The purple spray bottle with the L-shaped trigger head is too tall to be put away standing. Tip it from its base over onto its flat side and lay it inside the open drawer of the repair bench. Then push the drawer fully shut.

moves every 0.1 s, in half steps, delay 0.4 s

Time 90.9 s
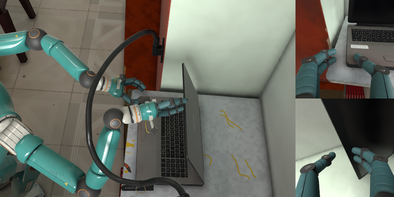C556 R534754414597497526495595529041t500469646i512524645m488529647e454817361 L500812464591542504503503400042t500531646i512472646m488472647e389784508

Ri500491499 Lt500492498
R515496497500502498500i500492499
R523494496500504500500i500493499
R531494496500504500500i500494499
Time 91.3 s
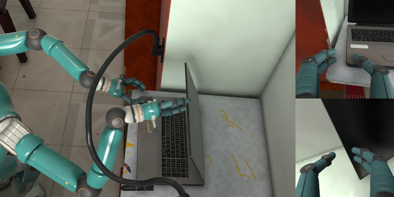C556 R536753413597497525495595530041t500469646i512525646m488530647e455816361 L500812463591542504503503400041t500530646i512472646m488472647e389784508

R540494496500506502500i500494499
R550494494499508504500i500495500
R555494493502508502500
R558496493504506503500i500498501
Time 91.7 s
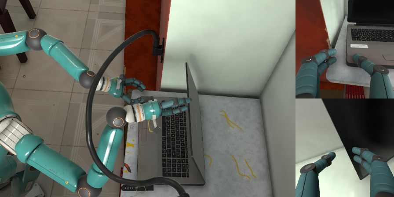C556 R537753413597497524495595531042t500469646i512525646m488530647e455815361 L500812463591542504503503400040t500529645i512472646m488472647e389784508

R560498494505506503500i500499501 Lt500495499
R560502496506506501500i500501502
R562504496506506501500i500502502
R563508500507508504500i500503502 L499516504t500496499
